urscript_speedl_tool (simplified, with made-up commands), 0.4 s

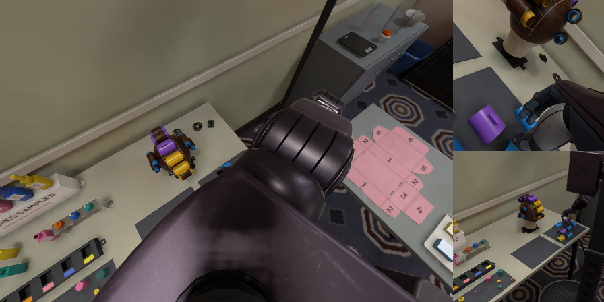R 28 695 184, 0 100 0, -74 0 67, 18, tips 13 24 104, 20 55 106, 5 55 105, -8 34 56, -18 33 50. Base. Head -51 66. Camera 1549, 0 91 41, 100 0 0

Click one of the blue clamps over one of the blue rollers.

speedl(in_tool([-0.127, -0.030, 0.007, 0.00, 0.00, 0.00]), a=5)
rq_move(197)
set_thumb([0.000, 0.000, 0.000])
set_index([0.000, 0.000, 0.000])
set_middle([0.000, 0.000, 0.000])
set_ring([0.000, 0.000, 0.000])
set_little([0.000, 0.000, 0.000])
set_base([0.000, 0.000, 0.000])
set_head([0.00, 0.00])
